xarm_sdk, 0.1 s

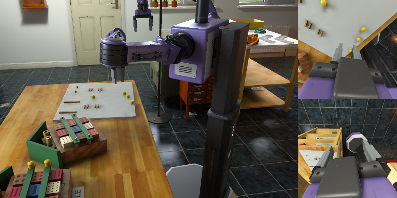R 529 -244 278, 0 0 -100, -62 -79 0, 94. L 366 249 120, -1 2 -100, -40 -92 -1, 31. Base. Camera -406 1239 596, 47 -78 -42, -86 -52 0
right.set_servo_cartesian([529.1, -244.5, 277.9, -180.0, 0.0, -38.2])
right.set_gripper_position(850)
left.set_servo_cartesian([366.2, 248.7, 119.9, -179.3, 1.1, -23.6])
left.set_gripper_position(283)
base.move(0.0, 0.0, 0.0)

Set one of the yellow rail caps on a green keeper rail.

right.set_servo_cartesian([529.0, -244.5, 277.9, -179.9, 0.1, -38.2])
left.set_servo_cartesian([380.1, 196.3, 114.7, -179.9, 0.2, -23.2])
